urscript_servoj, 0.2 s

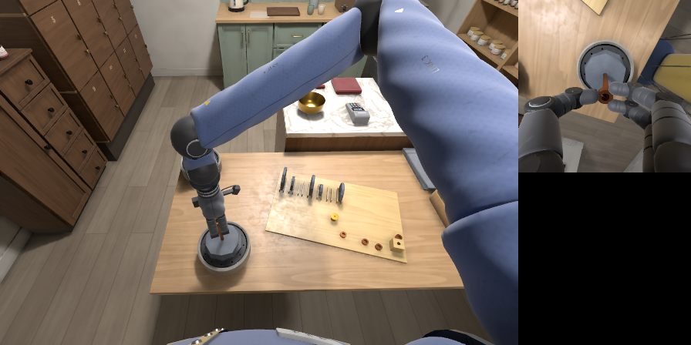R joints 97 3 -114 118 -66 -5 5, 503 133 1037, 0 0 -100, -95 -31 0, 13, tips 0 -20 159, 15 15 160, -15 16 160. Torso joints 917. Base. Head 0 50. Camera 135 -2 1728, 64 0 -77, 0 -100 0
servoj([1.6886, 0.0504, -1.9906, 2.0590, -1.1546, -0.0901, 0.0830])
rq_move(233)
set_thumb([0.000, -0.020, 0.159])
set_index([0.015, 0.015, 0.160])
set_middle([-0.015, 0.016, 0.160])
set_torso([0.917])
set_base([0.000, 0.000, 0.0000])
set_head([0.0014, 0.8717])

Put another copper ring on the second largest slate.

servoj([1.6829, 0.0493, -1.9949, 2.0556, -1.1526, -0.0971, 0.0806])
rq_move(255)
set_thumb([0.000, -0.017, 0.158])
set_index([0.015, 0.012, 0.158])
set_middle([-0.015, 0.011, 0.157])
